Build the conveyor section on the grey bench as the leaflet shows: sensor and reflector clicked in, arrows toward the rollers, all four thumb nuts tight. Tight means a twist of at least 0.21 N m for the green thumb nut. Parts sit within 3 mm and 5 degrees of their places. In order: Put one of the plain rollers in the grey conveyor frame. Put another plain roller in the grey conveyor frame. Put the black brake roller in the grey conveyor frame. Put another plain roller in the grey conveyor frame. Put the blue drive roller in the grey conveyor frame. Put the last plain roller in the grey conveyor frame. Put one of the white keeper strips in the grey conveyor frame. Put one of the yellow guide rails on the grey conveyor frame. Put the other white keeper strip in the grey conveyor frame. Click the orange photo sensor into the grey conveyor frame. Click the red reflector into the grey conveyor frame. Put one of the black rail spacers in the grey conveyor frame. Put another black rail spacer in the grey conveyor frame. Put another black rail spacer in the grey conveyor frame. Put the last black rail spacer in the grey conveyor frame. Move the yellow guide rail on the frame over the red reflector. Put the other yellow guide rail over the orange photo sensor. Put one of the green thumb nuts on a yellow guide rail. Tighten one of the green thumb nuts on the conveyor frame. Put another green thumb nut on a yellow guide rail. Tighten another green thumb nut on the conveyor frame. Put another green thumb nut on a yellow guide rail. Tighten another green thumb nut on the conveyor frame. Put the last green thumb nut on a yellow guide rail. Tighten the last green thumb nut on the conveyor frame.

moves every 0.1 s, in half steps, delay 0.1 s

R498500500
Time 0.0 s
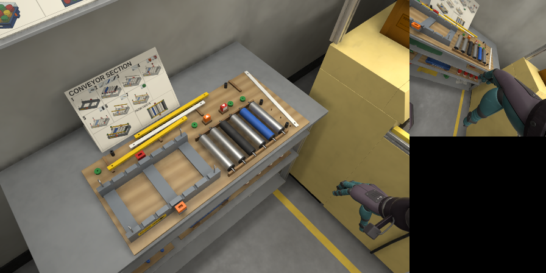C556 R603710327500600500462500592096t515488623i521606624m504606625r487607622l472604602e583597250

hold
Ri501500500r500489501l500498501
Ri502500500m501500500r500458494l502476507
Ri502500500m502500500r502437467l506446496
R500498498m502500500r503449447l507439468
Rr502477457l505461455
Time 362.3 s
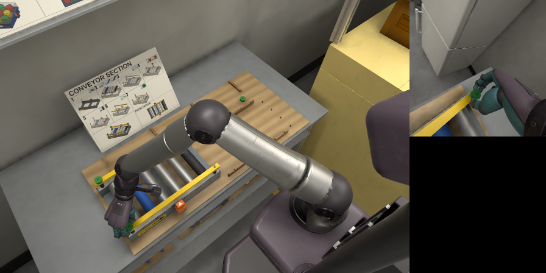C556 R435749327500600500464500407020t515531624i524565625m506566625r490540564l479539557e502633348

Rr500500497l501501498
Ri499491498r500500497l500500498
Rr500500497l500500498
hold
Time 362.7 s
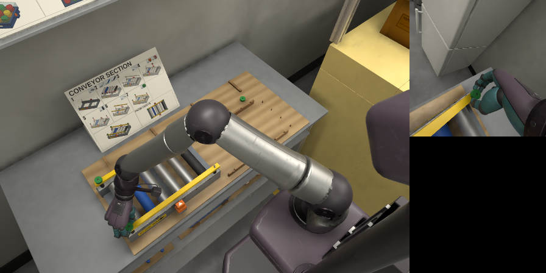C556 R435749327500600500464500407019t515531624i524565625m506565625r490540560l479540555e502633348

Rr500501497l500501498
hold
R503498499500504500500
R503498499500524500500t500517495r499501499l500501499
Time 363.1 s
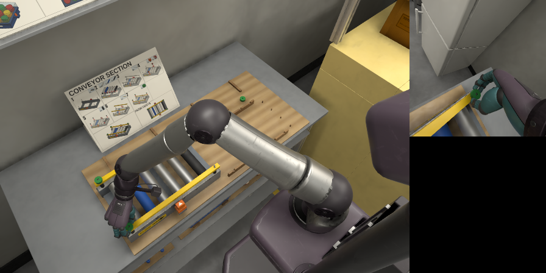C556 R435749327500600500464500407019t515531624i524565625m506565625r490541557l479541552e502633348

R503498499500548500500
R504498500500566500500e521466497
R504498500500576500500t502517495i499493498m499492497r500502499
R502498501500578500500t505520493i498492497m499490496
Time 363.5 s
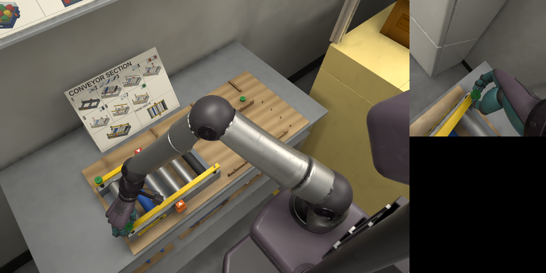C556 R435749326500600500442500419019t512530624i524563625m507566625r490542556l478542551e504630349

R502498501502580501500t507523492i498491497m499489495
R502498501502574501500t508526491i498490497m499488495
R504498500502570501500t508526490
R506500501501566498500e531536611
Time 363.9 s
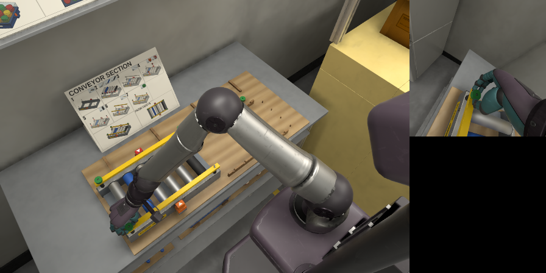C556 R435749326500600500414500450018t511531624i525563625m505564624r490543556l478542551e508625350

R506498501501570498500t510525490i497490496e527558623
R504496502500568500500
R502496501501556503500
R501496503501544503500
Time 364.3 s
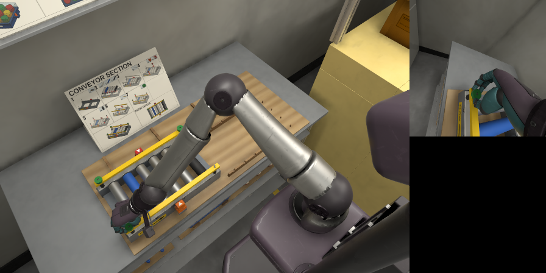C556 R436749326501600500401501484017t510533623i525563625m505566624r490543556l478542551e512631367

R501496503501534503500t512523492i497488496m501487495
R501496503500530500500
R502496501500528500500t513523491m500487495
R502496501500528500500
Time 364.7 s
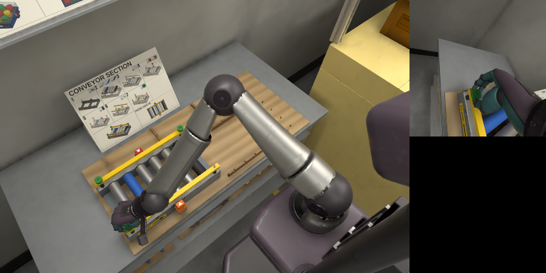C556 R435749326500600500400500503017t510533623i525563625m506566625r490543556l478542551e512635370

R502496501500528500500
R504496502502528501500t514524491
R504496502502528501500
R503498499500496500500
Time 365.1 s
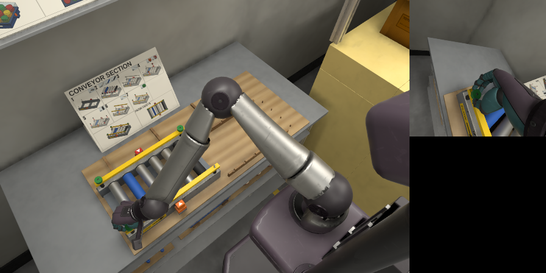C556 R435749326500600500401500517017t512533623i525563625m506566625r490543556l478542551e510635368

hold
hold
Ri496487495
hold
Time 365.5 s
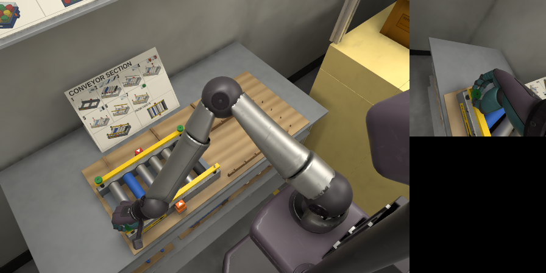C556 R435749326500600500401500514017t513533623i525564625m506566625r490543556l478542551e510635368

Rt509517494i497490497m500490496
R502498501t503505499i499497499m500497499
Rt500499500i501501500m500501500
Rt500497500i501504500m500503500
Rt501494500i500506500m500505500
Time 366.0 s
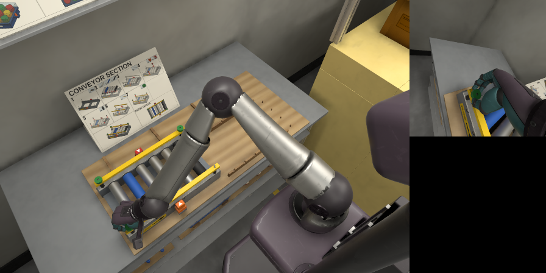C556 R435749326500600500401500513020t513531624i525564625m505567625r490543556l478542551e510635368

Rt502491500i499508500m500508500r500499502l500500503
Ri498505500m501503500r500498506l501498505
Rt501496500i499502500r500498504l500499503
Rr500498506l501498504
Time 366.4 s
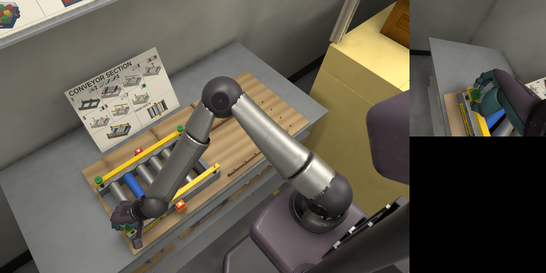C556 R435749326500600500401500514036t514523624i525572625m506574625r490542558l478541554e510635368

R504492500r500499505l500499504
R503474499i499499501l501499503
R504450502500504500500l500500502
R510424511500514500500r500500501e533446491
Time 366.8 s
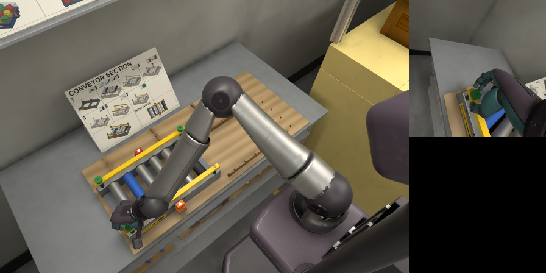C556 R435748326500600500401501514036t514521624i524572625m506572625r490540565l478539559e511634368

R521408525500526500500
R538408551499534502500
R553420572499538502500
R561442587500542500500
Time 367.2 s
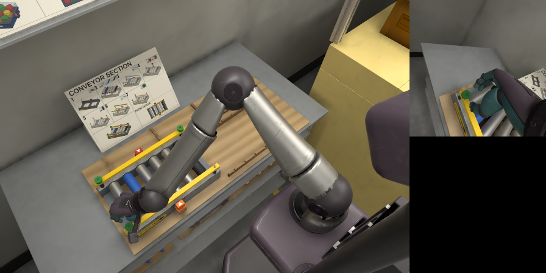C556 R438735329500600500403500525035t515521624i523571626m506572625r490540566l478539559e517624366

R565460594502544501500
R571476601502546501500
R576486607502548501500e557468515
R581494616500546500500
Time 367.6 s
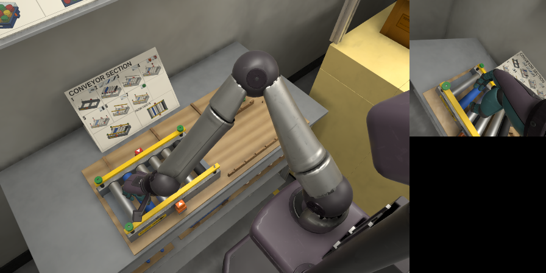C556 R447727344499600500412499547035t514521624i523571626m506572625r490540566l478539559e528615367

R584500620500544500500
R585506622500542500500
R585512622503540499500
R585516622503536499500
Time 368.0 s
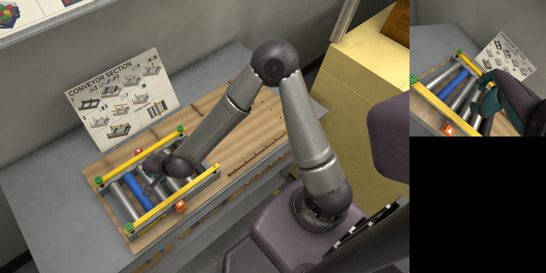C556 R460727363499600500426499567035t514521624i523571626m506572625r490540566l478539559e538610371

R585518622503534499500e547496528
R586522621500532500500e547502532
R586522621500532500500e546506534
R584526620500530500500
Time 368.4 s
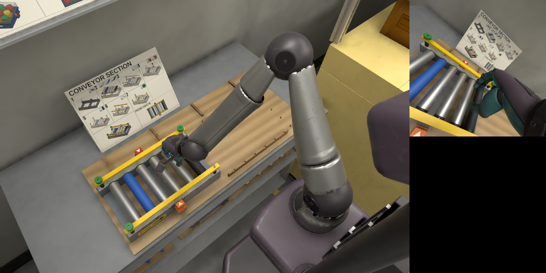C556 R472730382499600501440499580035t514521624i523571626m506572625r490540566l478539559e545609374

R586528621502530501500
R583528622502528501500
R583530622502526501500
R583530622502526501500e541524541
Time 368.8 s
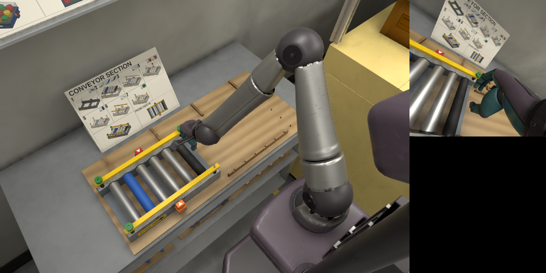C556 R485734402499600501455499589035t514521624i523571626m506572625r490540566l478539559e552611380

R584532620500526500500e540528542
R584532620502528501500e538532542
R585534618502530501500e533534539
R583534617502532501500e529536537
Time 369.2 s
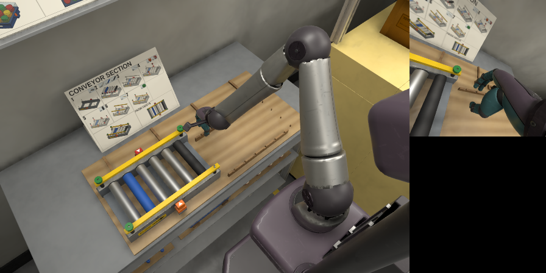C556 R498740421499600501468498595035t514521624i523571626m506572625r490540566l478539559e558615386

R582534619500532500500e526538538
R584534620501532498500e523540537
R582534619503532499500e521542536
R583534617503530499500e518546537
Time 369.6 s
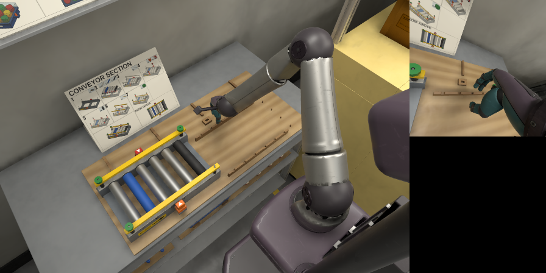C556 R511745441499600502485498599035t514521624i523571626m506572625r490540566l478539559e563620392

R582534619502530501500e518550537
R582534619502528501500e518554537
R582538619502528501500e516560538
R581540616503530499500e513568539
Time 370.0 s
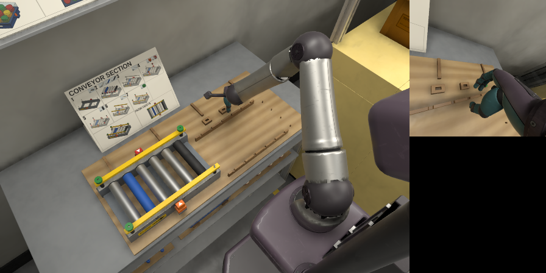C556 R524751460500600502501498600035t514521624i523571626m506572625r490540566l478539559e566628398

R578546613503532499500i500499499
R574554607503536499500t501504500i500497499m500498500r500500499l501500499
R566558596502536501500t501500501i501500500m500500501r500500501l501500500
R549558571502532501500t501505500i500498500m500498500r500500499
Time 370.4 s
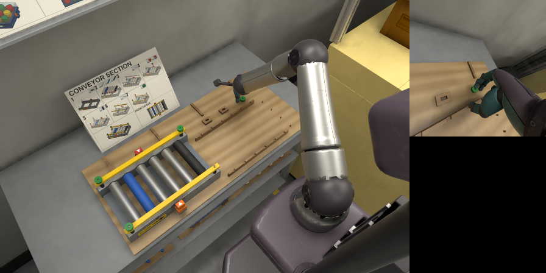C556 R536759478501600503519497598034t515522624i523570625m506572625r490540566l479539559e568639404

R532552545503524499500t500499500i500502500m500500501r500500501
R517536521501516498500t500499500m500499500
Rm500501500
R504506502
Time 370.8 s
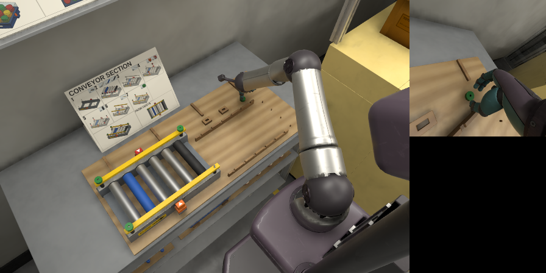C556 R543767488501600503533497594033t515524624i524571625m506571626r490540566l479539559e568651408

R501504498
R501508498
R501512498
hold
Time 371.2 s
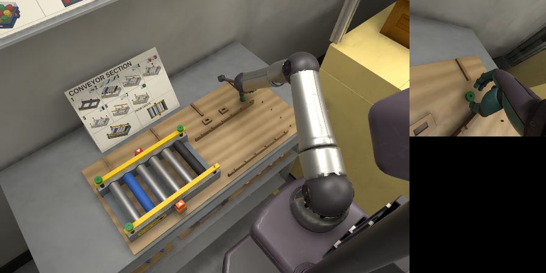C556 R543769489501600503535497594034t515523624i524572625m506572625r490540566l479539559e568653409

hold
hold
hold
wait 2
R497500497
